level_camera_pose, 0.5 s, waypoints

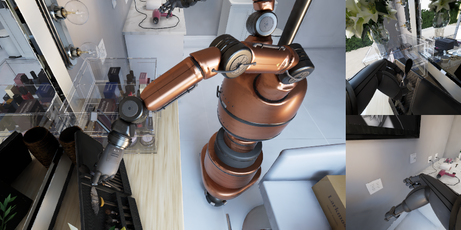R -47 427 1149, -72 62 -33, -44 -4 90, 81, tips 13 -10 103, 18 89 104, 3 90 105, -11 90 102. L -215 519 246, -61 78 -12, -10 7 99, 0, tips 14 -29 90, 16 -46 91, 5 -38 53, -8 -36 47. Camera 779, 0 74 68, 100 -1 0
R488607537428562467456496590081t500500500i500500500m500500500r500500500 L446630311439578488490507599000t500500500i500500500m500500500r500500500

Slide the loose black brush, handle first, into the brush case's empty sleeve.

L444631310436575487482502598000t501496499i501505497
